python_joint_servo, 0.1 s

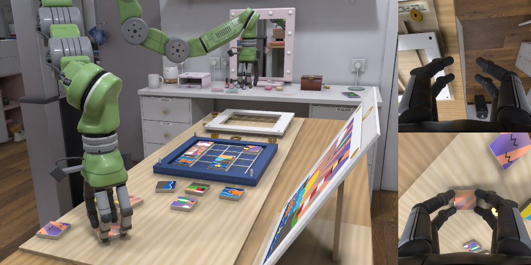R joints 45 36 18 37 144 111 -44, 483 -594 31, 0 0 -100, -80 60 0, 34, tips 18 -24 146, 18 26 146, -18 26 146, -18 -25 146. L joints 29 6 45 65 112 157 -13, 485 425 124, 0 0 -100, 10 100 0, 39, tips 18 27 147, 18 -28 146, -18 -28 146, -18 28 147. Torso joints 790. Base. Camera 884 -1132 400, -36 89 -29, 93 36 -3
right.servo_j([0.779, 0.629, 0.322, 0.643, 2.512, 1.935, -0.760])
right.gripper.move(0.034)
right.move_thumb(0.018, -0.024, 0.146)
right.move_index(0.018, 0.026, 0.146)
right.move_middle(-0.018, 0.026, 0.146)
right.move_ring(-0.018, -0.025, 0.146)
left.servo_j([0.515, 0.113, 0.789, 1.128, 1.953, 2.745, -0.231])
left.gripper.move(0.039)
left.move_thumb(0.018, 0.027, 0.147)
left.move_index(0.018, -0.028, 0.146)
left.move_middle(-0.018, -0.028, 0.146)
left.move_ring(-0.018, 0.028, 0.147)
torso.move(0.790)
base.move(0.000, 0.000, 0.000)

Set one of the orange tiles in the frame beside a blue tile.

right.servo_j([0.779, 0.633, 0.316, 0.639, 2.516, 1.928, -0.756])
right.gripper.move(0.013)
right.move_thumb(0.018, -0.018, 0.145)
right.move_index(0.018, 0.016, 0.144)
right.move_middle(-0.018, 0.016, 0.144)
right.move_ring(-0.018, -0.015, 0.144)
left.servo_j([0.513, 0.114, 0.789, 1.127, 1.953, 2.745, -0.230])
left.move_thumb(0.018, 0.028, 0.146)
